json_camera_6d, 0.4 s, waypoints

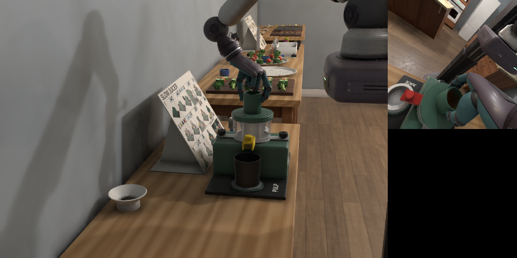R 183 -100 1438, 3 95 32, 92 10 -38, 47, tips 6 15 123, 26 75 125, 7 78 125, -10 43 56, -22 42 51. Base. Camera 603, -3 -95 -30
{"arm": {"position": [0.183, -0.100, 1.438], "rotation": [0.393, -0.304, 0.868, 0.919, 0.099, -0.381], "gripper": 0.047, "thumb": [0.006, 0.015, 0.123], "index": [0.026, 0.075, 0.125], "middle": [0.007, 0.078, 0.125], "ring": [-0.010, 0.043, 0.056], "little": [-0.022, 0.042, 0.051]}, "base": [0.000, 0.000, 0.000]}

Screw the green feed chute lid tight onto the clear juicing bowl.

{"arm": {"position": [0.183, -0.100, 1.437], "rotation": [0.411, -0.299, 0.861, 0.912, 0.110, -0.396], "gripper": 0.051, "thumb": [0.005, 0.012, 0.123], "index": [0.026, 0.079, 0.125], "middle": [0.007, 0.082, 0.125], "ring": [-0.010, 0.043, 0.056], "little": [-0.021, 0.042, 0.051]}, "base": [0.000, 0.000, 0.000]}
